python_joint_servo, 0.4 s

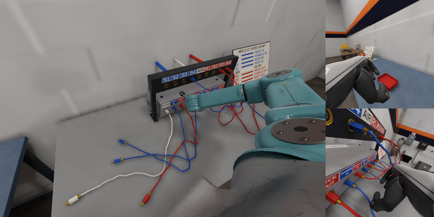R joints 59 77 -89 98 26 -82 155, 402 -605 923, 35 -25 -90, -26 -95 16, 17, tips 17 24 106, 17 69 108, 6 43 74. L joints -32 38 38 134 22 -50 79, 394 475 1063, 67 -21 -71, -52 -81 -25, 17, tips 17 -25 106, 17 -70 107, 6 -44 74. Torso joints 386. Base. Head -42 42. Camera 106 -56 1449, 55 -50 -67, -67 -74 0
right.servo_j([1.022, 1.340, -1.556, 1.708, 0.460, -1.423, 2.703])
right.gripper.move(0.017)
right.move_thumb(0.017, 0.024, 0.106)
right.move_index(0.017, 0.069, 0.108)
right.move_middle(0.006, 0.043, 0.074)
left.servo_j([-0.562, 0.669, 0.662, 2.342, 0.387, -0.873, 1.376])
left.gripper.move(0.017)
left.move_thumb(0.017, -0.025, 0.106)
left.move_index(0.017, -0.070, 0.107)
left.move_middle(0.006, -0.044, 0.074)
torso.move(0.386)
base.move(0.000, 0.000, 0.000)
head.move(-0.731, 0.734)

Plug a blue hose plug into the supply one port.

right.servo_j([1.048, 1.328, -1.623, 1.875, 0.370, -1.446, 2.721])
right.gripper.move(0.013)
right.move_thumb(0.017, 0.026, 0.106)
right.move_index(0.017, 0.067, 0.108)
right.move_middle(0.006, 0.043, 0.075)
left.move_index(0.017, -0.070, 0.108)
left.move_middle(0.006, -0.043, 0.074)
head.move(-0.728, 0.734)
